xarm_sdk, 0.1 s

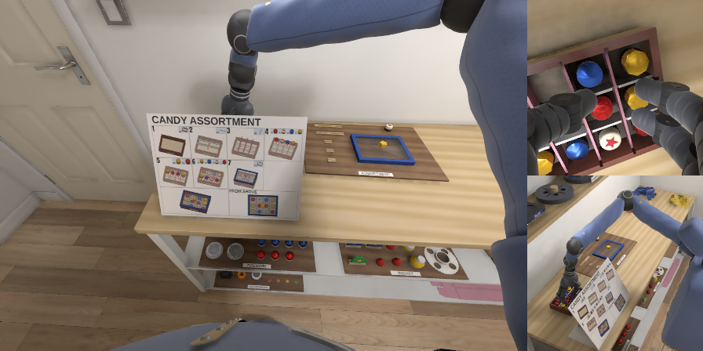R 737 187 74, 5 21 -98, 23 95 22, 33, tips 0 -28 177, 15 27 178, -15 27 179. Base. Camera 135 7 553, 66 8 -75, 11 -99 0
arm.set_servo_cartesian([737.2, 187.3, 73.7, 167.4, 0.0, 166.1])
arm.set_gripper_position(181)
arm.move_thumb(0.0, -28.2, 176.9)
arm.move_index(15.2, 26.8, 178.3)
arm.move_middle(-15.2, 26.8, 178.5)
base.move(0.0, 0.0, 0.0)

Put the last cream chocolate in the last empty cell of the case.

arm.set_servo_cartesian([739.8, 182.8, 79.4, 167.4, 0.0, 166.1])
arm.set_gripper_position(183)
arm.move_thumb(0.0, -28.4, 176.9)
arm.move_index(15.2, 26.9, 178.3)
arm.move_middle(-15.2, 27.0, 178.5)
